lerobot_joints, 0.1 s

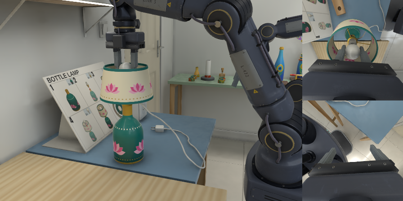R joints 15 -26 33 130 8 62 134, 255 -122 192, 21 28 -94, 84 -54 3, 110. L joints 1 24 4 55 -22 101 98, 504 316 296, 0 0 -100, -99 -17 0, 43. Torso joints 399. Camera -24 948 440, 54 -79 -28, -83 -56 -1
{"right_j1.pos": 15.0, "right_j2.pos": -26.4, "right_j3.pos": 33.4, "right_j4.pos": 130.1, "right_j5.pos": 8.1, "right_j6.pos": 61.8, "right_j7.pos": 133.6, "right_grip.pos": 100, "left_j1.pos": 0.8, "left_j2.pos": 24.0, "left_j3.pos": 4.0, "left_j4.pos": 55.0, "left_j5.pos": -21.8, "left_j6.pos": 101.2, "left_j7.pos": 98.2, "left_grip.pos": 39, "t1.pos": 399.0}

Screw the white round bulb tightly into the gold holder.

{"right_j1.pos": 14.0, "right_j2.pos": -21.6, "right_j3.pos": 34.9, "right_j4.pos": 129.3, "right_j5.pos": 5.0, "right_j6.pos": 58.6, "right_j7.pos": 128.4, "right_grip.pos": 65, "left_j1.pos": 3.0, "left_j2.pos": 24.2, "left_j3.pos": 7.6, "left_j4.pos": 55.3, "left_j5.pos": -23.4, "left_j6.pos": 101.3, "left_j7.pos": 72.4, "left_grip.pos": 30, "t1.pos": 398.7}
